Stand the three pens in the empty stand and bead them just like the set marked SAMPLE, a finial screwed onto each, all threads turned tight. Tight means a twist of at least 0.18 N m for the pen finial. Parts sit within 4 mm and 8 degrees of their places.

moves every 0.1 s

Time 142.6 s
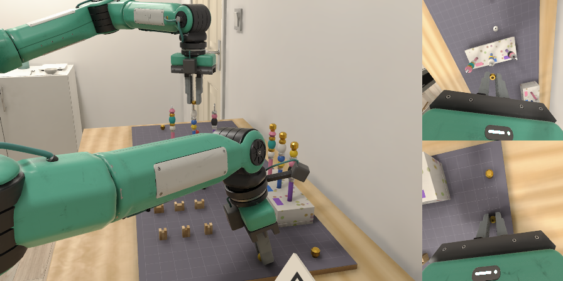C521 R523606388527596505520499402015e444541319 L487563501500600500598500480014e415509559

L496482520500493501500
L498491511
hold
hold
hold
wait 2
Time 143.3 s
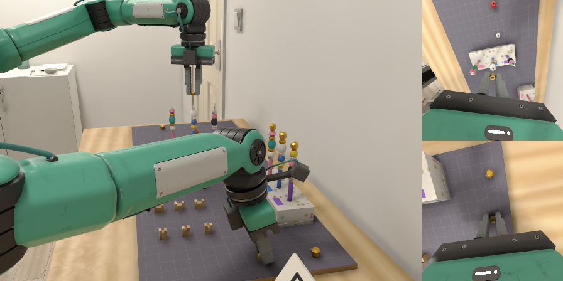C521 R523606388527596505520499402015e444541319 L487560504499600500599501484014e413507561

L499502500500500499500
L499505500
L499506501
L499505501
L499504501
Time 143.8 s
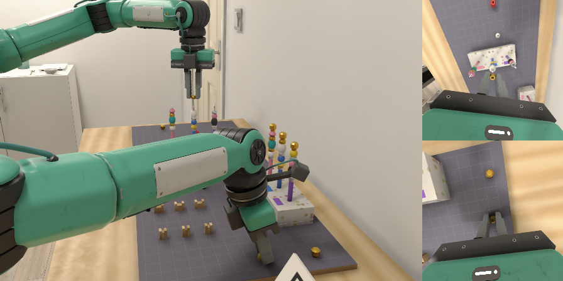C521 R523606388527596505520499402015e444541319 L487563504500600500599500484014e413508562

L499505500
L499505500
L499505500
L499505501
L499505501
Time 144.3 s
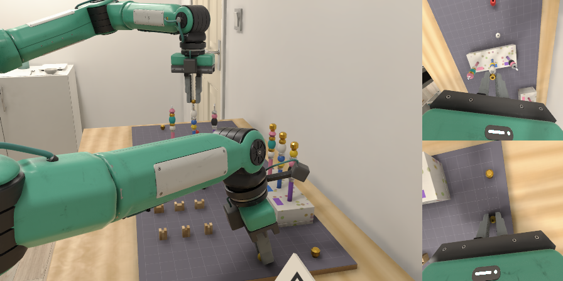C521 R523606388527596505520499402015e444541319 L487566505500600500599500484014e413510562

L499505500
L499505500
L499505501
L499504501
L499504500
